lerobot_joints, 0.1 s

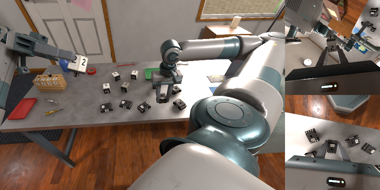R joints 80 98 -83 141 89 -87 87, 315 -464 44, 0 0 -100, 69 72 1, 39. L joints 76 -13 -42 48 137 -111 -23, 484 -195 331, -91 -40 -7, 34 -65 -68, 34. Torso joints 537. Camera 107 -65 524, 46 -53 -71, -76 -65 0
{"right_j1.pos": 79.8, "right_j2.pos": 98.1, "right_j3.pos": -82.5, "right_j4.pos": 141.0, "right_j5.pos": 88.8, "right_j6.pos": -86.9, "right_j7.pos": 86.8, "right_grip.pos": 31, "left_j1.pos": 76.0, "left_j2.pos": -13.4, "left_j3.pos": -42.1, "left_j4.pos": 48.4, "left_j5.pos": 137.2, "left_j6.pos": -111.1, "left_j7.pos": -23.0, "left_grip.pos": 27, "t1.pos": 536.8}

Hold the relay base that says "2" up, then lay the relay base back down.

{"right_j1.pos": 82.1, "right_j2.pos": 97.6, "right_j3.pos": -78.6, "right_j4.pos": 141.3, "right_j5.pos": 94.5, "right_j6.pos": -89.6, "right_j7.pos": 84.9, "right_grip.pos": 23, "left_j1.pos": 75.5, "left_j2.pos": -13.1, "left_j3.pos": -42.1, "left_j4.pos": 49.4, "left_j5.pos": 137.2, "left_j6.pos": -110.8, "left_j7.pos": -22.6, "left_grip.pos": 19, "t1.pos": 536.8}
